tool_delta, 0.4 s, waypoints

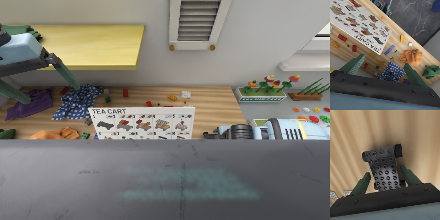R 284 595 191, 0 97 23, 1 23 -97, 83. L -303 218 200, 1 100 0, -92 1 -40, 110. Base. Head 0 57. Camera 620, 0 84 55, 100 0 0

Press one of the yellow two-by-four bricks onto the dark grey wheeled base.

R500498493500500500512 L508496500 B500500500 E500499
